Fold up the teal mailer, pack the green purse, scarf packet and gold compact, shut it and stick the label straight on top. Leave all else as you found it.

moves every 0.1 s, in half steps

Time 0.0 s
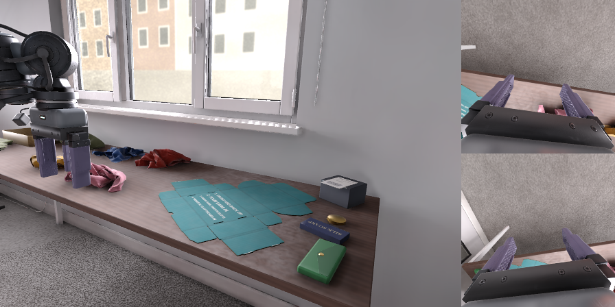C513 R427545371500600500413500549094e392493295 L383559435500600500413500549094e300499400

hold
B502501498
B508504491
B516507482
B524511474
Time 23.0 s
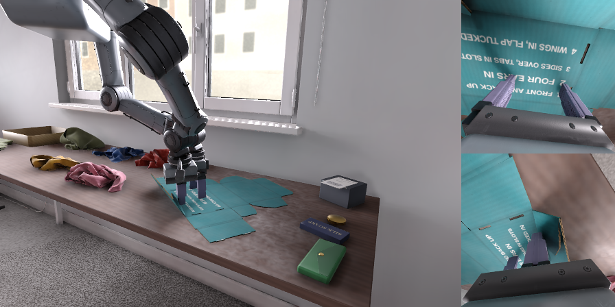C513 R466590453501599516407506465000e468483376 L474597491507600504456500590090e390514521

R527484490500532504500
R533478482500538507500
R535476476500540507500
R532476468500540507500
R527476464501540506500
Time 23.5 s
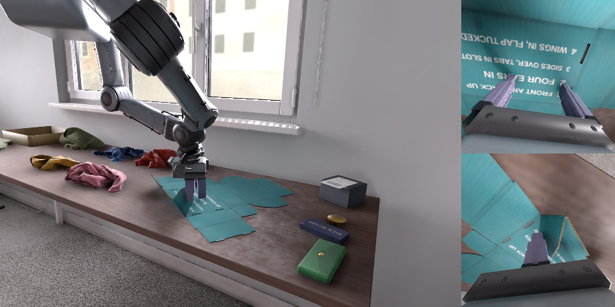C513 R474585449501599516400502495000e467482370 L474597491507600503456500590090e390514521

R520480457501540506500e494484459
R516486453500538507500
R521492459497538507500
R526500465494536506500
R529506471494534506500
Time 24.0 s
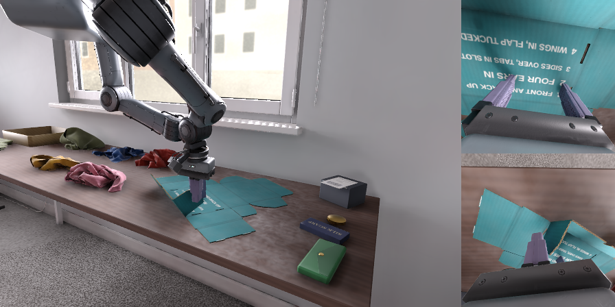C513 R480581438501599515405496532000e465479362 L474597491507600504456500590090e390514521

R533506473493536504500
R546508483492536502500
R563510499492534502500
R580514516492532502500
R592516528491530501500
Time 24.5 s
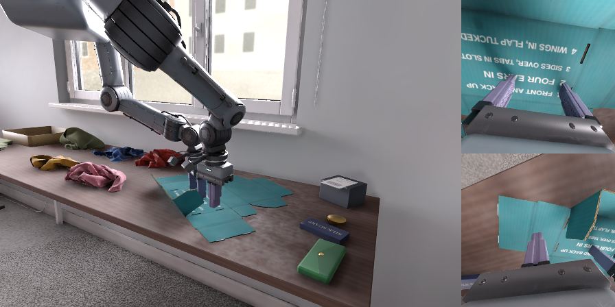C513 R496584435501600507423496564000e468481370 L474597491507600504456500590090e390514521

R597516532490530499500
R596516530490530499500e530496610
R584518526490528499500e524492612
R570518523492524498500e514492611
R549520515494518499500
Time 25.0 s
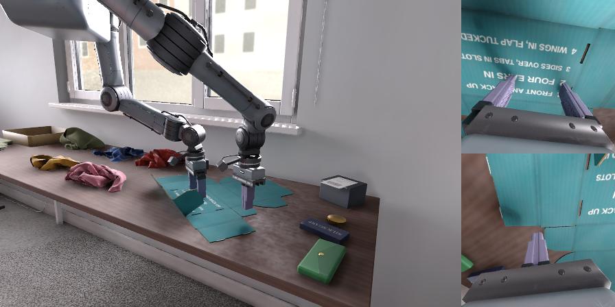C513 R519589444502600499442502582000e474480399 L474597491507600504456500590090e390514521

R528522507497510499500
R510526501
R508526502499500498500
R521520508501500494500e483502564
R508522505499500498500e481502556
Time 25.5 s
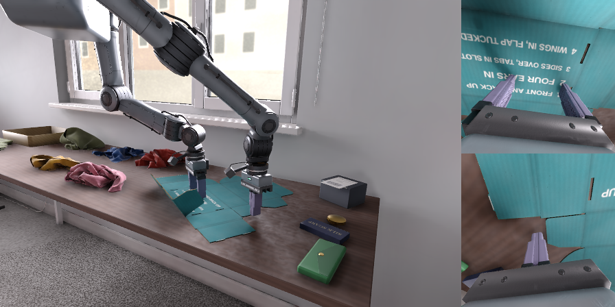C513 R524595446502600498446503584000e471480418 L474597491507600504456500590090e390513521

R486520499
R480512503498500504500
R495502508e499506494
R495502510e498510485
Re498506489
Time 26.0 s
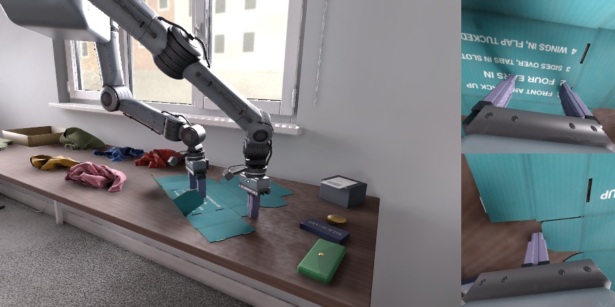C513 R523598447501600497446503584000e469482420 L474597491507600504456500590090e390514521

Re499502498
Re500500500
Re500500500
Re500500500
Re500500500
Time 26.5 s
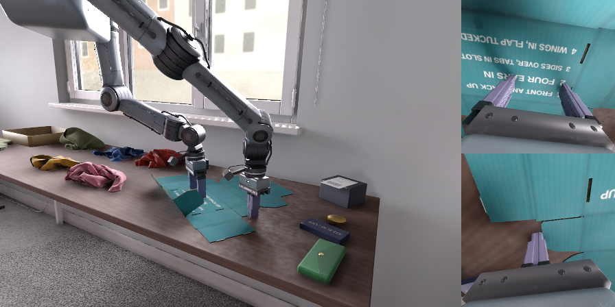C513 R523598447502600497446504584000e469482420 L474597491507600504456500590090e390514521

R500500504503500498500
R506498506508500490500
R501496506512498488500e498522409
R494496501513496487500
R494496501519498486500
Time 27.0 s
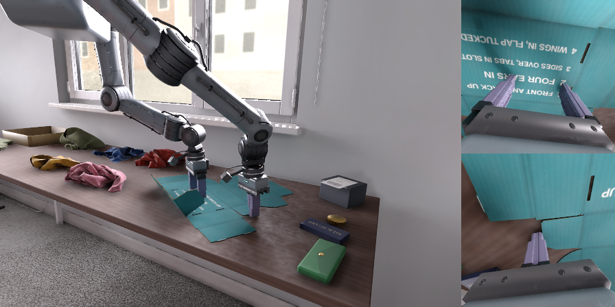C513 R524597448510599504445503584000e469486404 L474597491507600504456500590090e390514521

R493492504525500487500
R491488505527502490500
R491482508526504496500
R486472516526508508500
R482462525525510518500
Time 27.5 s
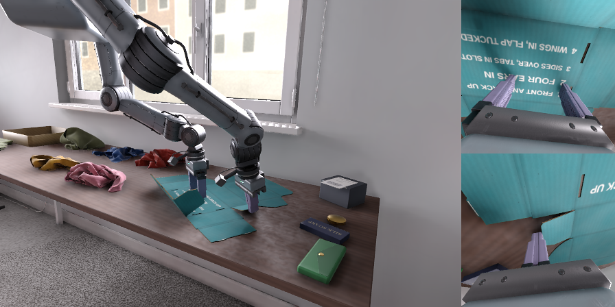C513 R523592449517595525449487585000e464489384 L474597491507600504456500590090e390514521

R475460536519504523500e513488502
R472464546514498527500
R465480554509494525500
R469492549504494521500
R470504547502496515500
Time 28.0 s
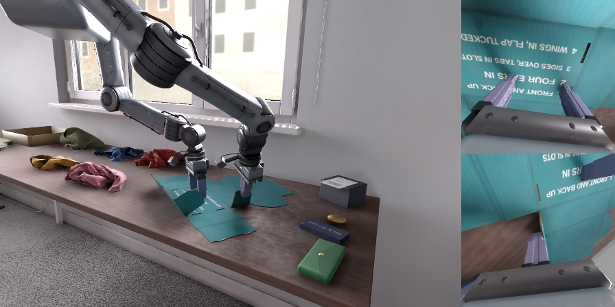C513 R517584459498594535453468583000e469487392 L474597491507600504456500590090e390514521

R473514547501498509500
R472524546
R474530542
R479538534
R483542527498500501500
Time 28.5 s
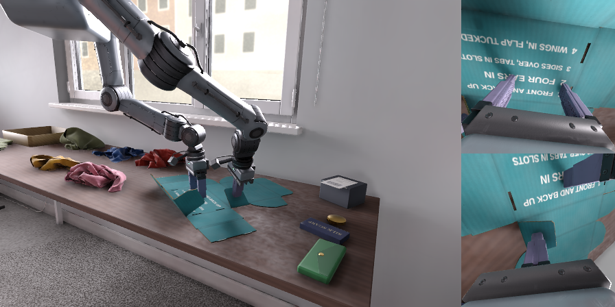C513 R509591472493593535454465582000e467488405 L474597491507600504456500590090e390514521

R491530515
R496508505
R504484491
R509466480
R514464470
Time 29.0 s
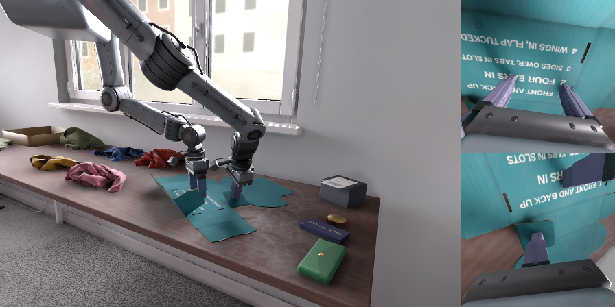C513 R509592473492593535454466582000e467488405 L474597491507600504456500590090e390514521

R518470465
R521480461
R522488456
R524492436493496497500
R524494417484492493500
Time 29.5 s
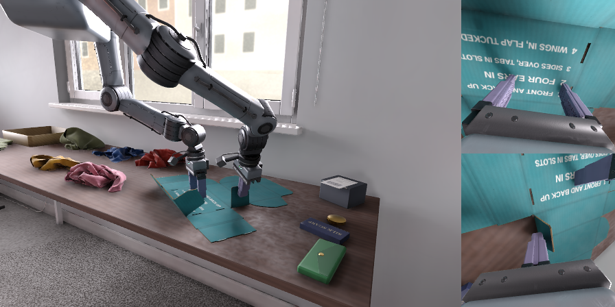C513 R515585460493594533453468582000e469486395 L474597491507600504456500590090e390514521

R520496406481490493500e510482452
R511500404481490493500
R497506403480494494500
R483514407478498495500
R476516407478500495500
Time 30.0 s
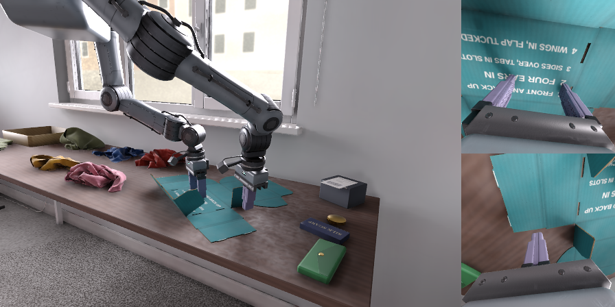C513 R517586434498599514446487583000e469484381 L474597491507600504456500590090e390513521

R474516408481500495500
R473520411481498495500
R476526419481498495500
R482540448486500497500
R489550479
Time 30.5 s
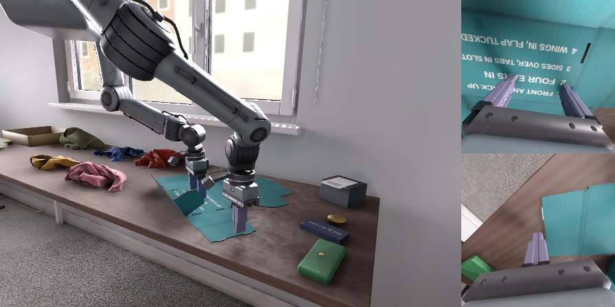C513 R510593413502600497445503584000e464485370 L474597491507600504456500590090e390513521

R492536502500500500500
R493514507
R494502509
R493500511
hold
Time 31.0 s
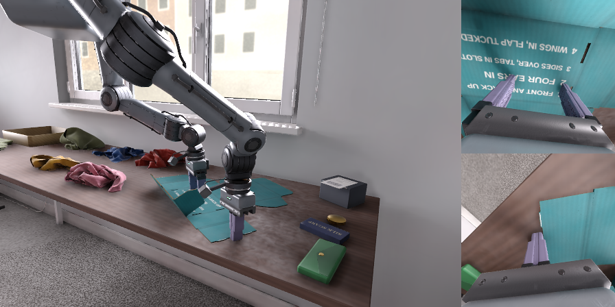C513 R509598414502600497445504584000e463487372 L474597491507600504456500590090e390513521

hold
R501494506512498488500e489492462
R502488508521498477500
R499482506528498476500
R497480507530500479500
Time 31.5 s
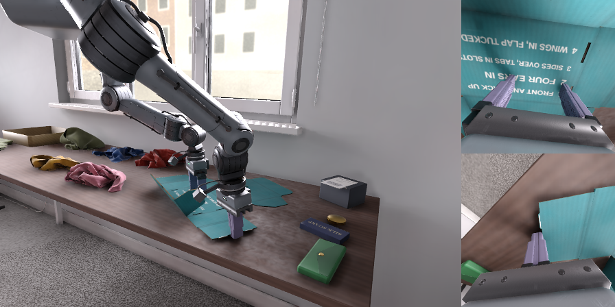C513 R510595415515598509445501584000e458485361 L474597491507600504456500590090e390513521

R496474509532502483500
R494468513532504487500
R490458518531508497500
R486452523528512507500
R483452527523508511500
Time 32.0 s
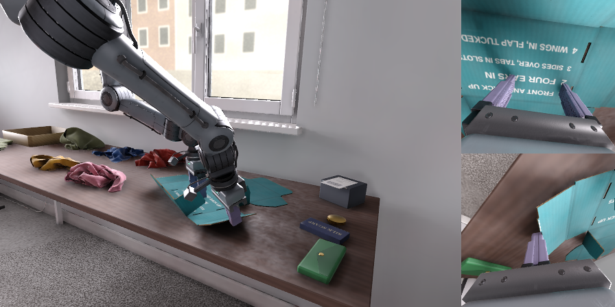C513 R508586417524591533451482585000e449481347 L474597491508600504456500590090e390513521

R482454528519502512500
R481458530516498511500
R480460533512498512500
R479462534508498514500
R479464534507496515500
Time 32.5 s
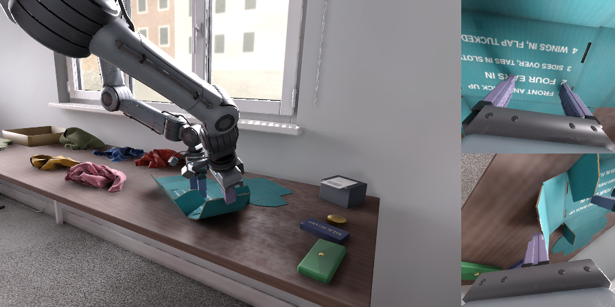C513 R504574425514589544454466582000e450478344 L474597491508600504456500590090e390513521

R478468537504494518500e526492515
R478478537502494522500
R486510523500492523500
R493544507499490524500
R495558503497488525500
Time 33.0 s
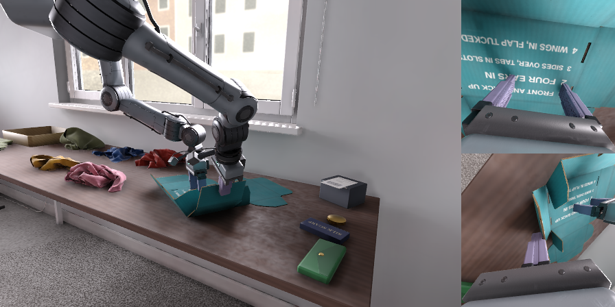C513 R500574432493589546456456578000e458479353 L474597491508600504456500590090e390513521

R492554510494486525500
R482530528495490519500
R480498533495494510500
R477480535
R472476546496500500500
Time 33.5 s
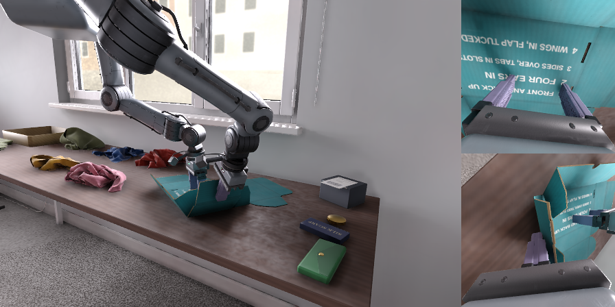C513 R496578438477588541456453577000e464482366 L474597491507600504456500590090e390513521

R468480548494500499500
R468484550495500496500
R468492550495500496500
R470498547493500497500
R480500529
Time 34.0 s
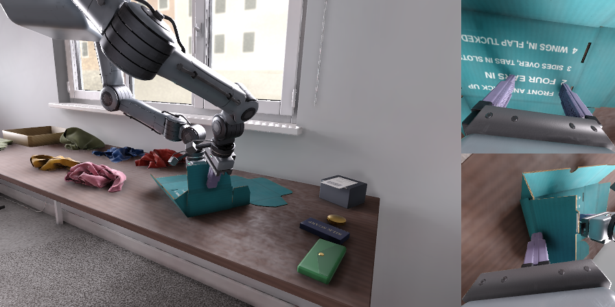C513 R489574450479591536455458579000e464484370 L474597491508600504456500590090e390513521

R493500507
R508500483503500501500
R518500468504500502500
R521500461505500504500
R521502461e505486481
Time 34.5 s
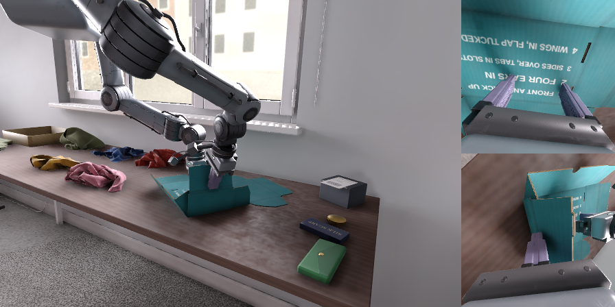C513 R491574447478590537455457578000e464483368 L474597491508600504456500590090e390513521

R519508462504500502500e504488483
R520514464504500502500
R517516463504500502500
R521510461 L494508501
R529480447496500498500 L492470502
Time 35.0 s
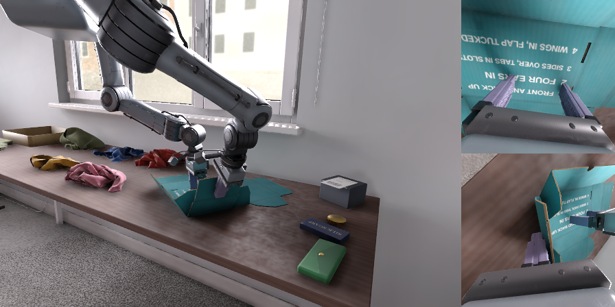C513 R497577437477589540456454577000e465481365 L474597491508600504456500590090e390514521

R537446438489500493500 L493424504502496499500
R529420456482498485500 L498394501
R515410491479496480500 L493396500500500500460
R496426535480496479500 L468422501498512501460
R480454571481496481500 L442450501499524498460
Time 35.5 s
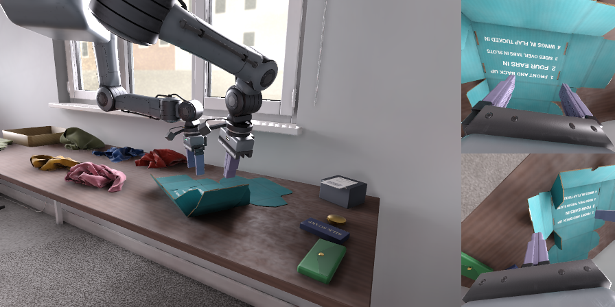C513 R503558431489596526449473582000e467472357 L471573491508600503458501591090e383514525

R469482594486498485500e535500561 L422474499498532497500
R469498602487500487500e540498576 L413488500496536498460
R471508598488500488500e536506588 L412496495496536498460
R471518598488498488540e532504598 L414498497498536497460
R474544587489500490540e520512598 L414504501498536497460
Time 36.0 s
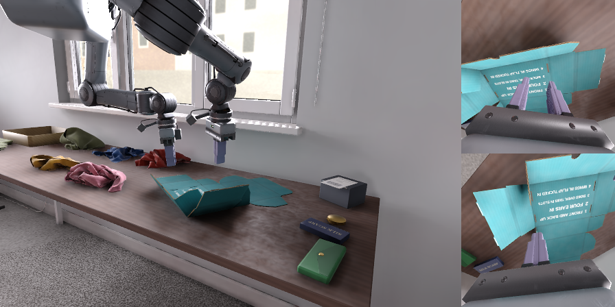C513 R494557457502599513446490584000e476473379 L448569490512599498490504599030e362510534

R479570572490500492540e502526591 L415510503500536496470
R482588558491500494540 L416514500500536496500
R487592551492500495540 L419518503500534496500
R490598537493500497540 L436532502500528496500
R493600523496500498540 L452546502499522498500
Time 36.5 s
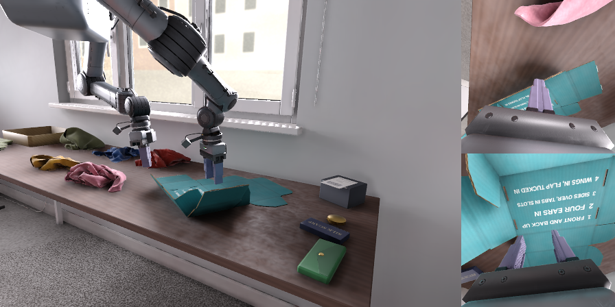C513 R490580473507600505446500584061e473482402 L426574491515599493522503598000e353500554

R496586509499500498529 L474550500
R498568501e479518527 L489546497
R501546497e487510517 L500536500500500500500
R503528501e492506510 L503526501
R500514500e495504503
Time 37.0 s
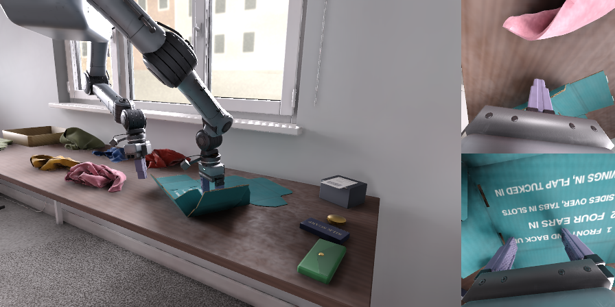C513 R489597474507600504446501584089e468487410 L423585491514599492527504596000e354500556

Re497502499 L499504498
hold
hold
R499510498 L515504521
R497514499 L531506539
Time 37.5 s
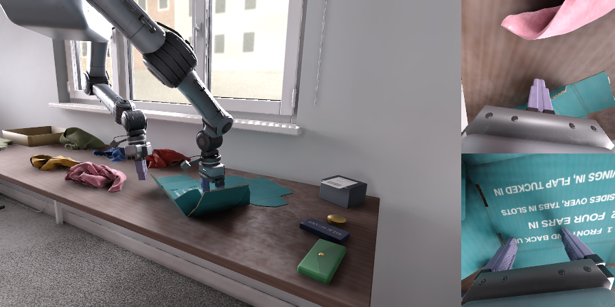C513 R489597474507600505446500584090e468487410 L424586493515599492527504596000e354500555

L539494544500498500500
L540480539
L547476530
L552480520
L557486500500502500500
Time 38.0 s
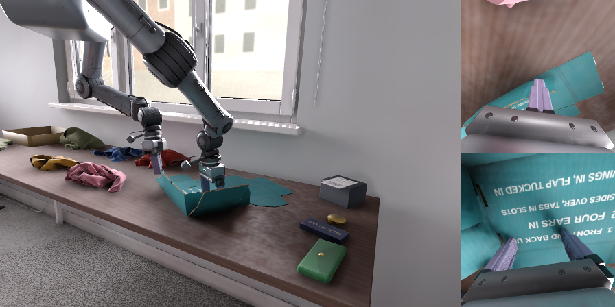C513 R489597474507600504446500584090e468487410 L435583501514599492526504596000e353503546

L554492485502506499500
L545498474503516498500
L536504466503526498500
L526510463505532497500
L517514463505534497500
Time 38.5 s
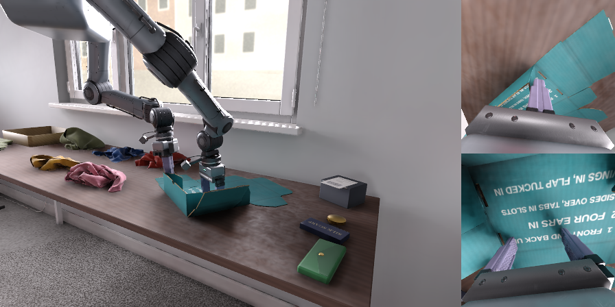C513 R490597474507600504446500584090e468487410 L448583494514599493543501590000e365509542

L509516469505534497500
L504520469503532498500
L502522468503532498500
L499522468503532498500
L495524473505532497500
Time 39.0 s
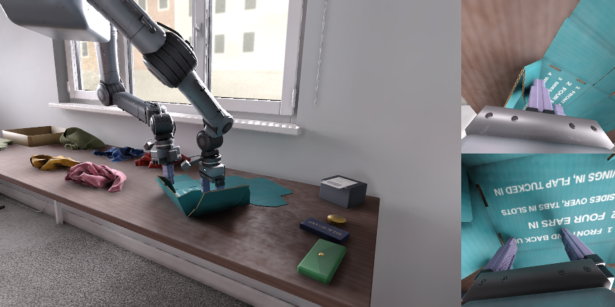C513 R490597474507600504446500584090e468487410 L450587486514599492566496575000e377509545

L493524476505530497500
L494514487502520499500
L497504499500504500500
L501492513497484502500
L503482528495468503500
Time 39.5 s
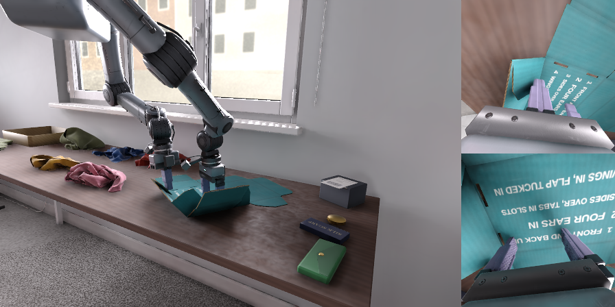C513 R490597474507600504446500584090e468487410 L449590483514599492575494566000e380509546

L500474538495462503500
L493472542495460503500
L486472542495460503500
L480476543495460503500
L473480540495460503500
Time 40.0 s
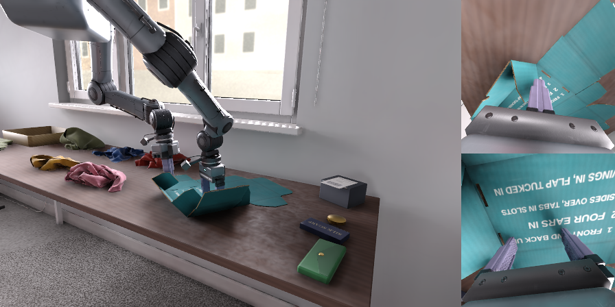C513 R490597474507600504446500584090e468487410 L448584493514599492549500587000e365508543

L468486539495460503500e447486498
L476494541496462505500
L488502545499464506500
L497506544500466507500
L502508546499466510500
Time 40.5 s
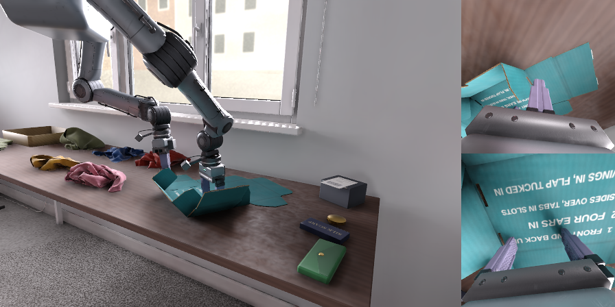C513 R490597474507600504446500584090e468487410 L442582505512599494512505599000e355507537

L515510552501464509500
L533512557502464508500
L557514566504468507500
L570516567505470509500
L575516569505470509500
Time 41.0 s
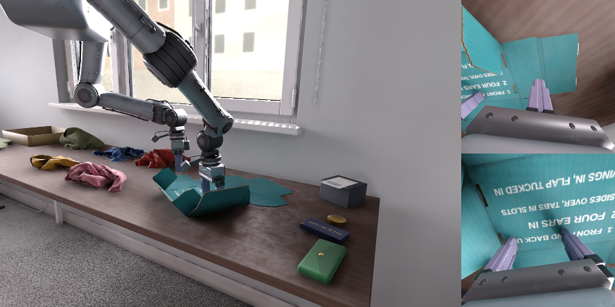C513 R490597474507600504446500584090e468487410 L454586521505600499480502598000e365511526

L575516569505470509500
L570518565505470509500
L563524557506472506500
L543542535504482502500
L523554514
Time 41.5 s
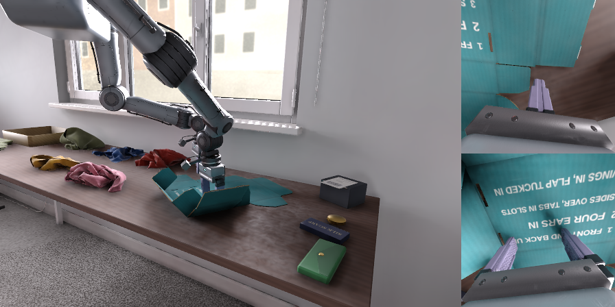C513 R490597474507600504446500584090e468487410 L472593536499600503456497590000e387513529

L509540499
L505514492
L504502488
L507502484
L504502488
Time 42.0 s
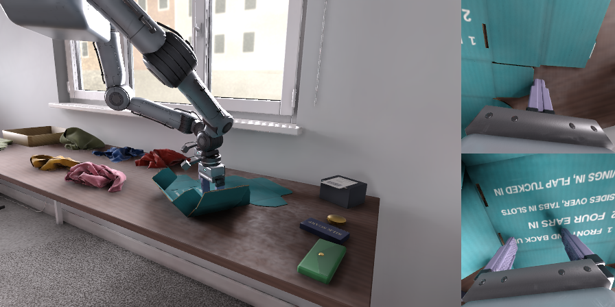C513 R490597474507600504446500584090e468487410 L474597535498600503455496589000e390513531

hold
hold
L503500493503502486500
L503496493508502474500
L503494493504500469500
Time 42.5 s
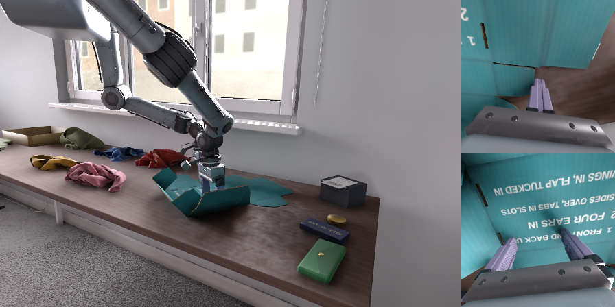C513 R490597474507600504446500584090e468487410 L474597535510599508455498589000e385512534

L502490492499500468500
L503484489494500471500e449494520
L503478486490498476500
L507468477481494481500
L513458468474490488500
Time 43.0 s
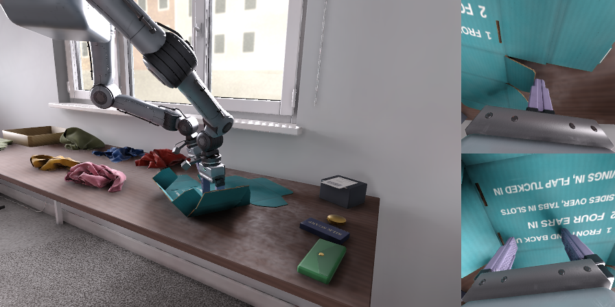C513 R490597475507600504446500584090e468487410 L475591533531595500452516586000e373512537

L519458458469496496500
L522464451469502500500
L526480447475506506500
L525494452482506509500
L526504454487504506500
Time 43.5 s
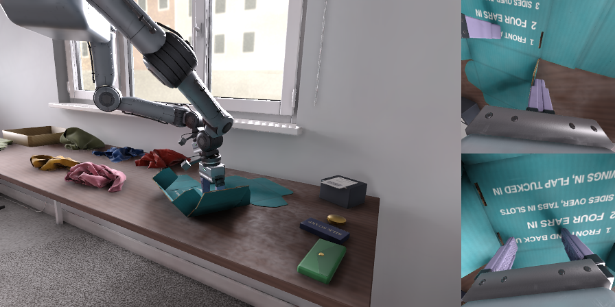C513 R490597475507600504446500584090e468487410 L482585521528594478452533582000e382514522

L525514452493502504500
L523524453497502502500
L523528458
L517536466
L514540473
